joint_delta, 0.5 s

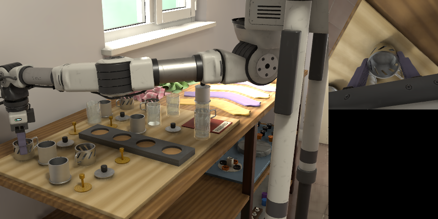R joints -49 89 96 51 87 84 126, 863 274 52, 1 0 -100, 79 -61 1, 58. Torso joints 641. Base. Camera -80 953 540, 50 -80 -33, -85 -53 -2

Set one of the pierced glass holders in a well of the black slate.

R443550482740483524318494 B500500500
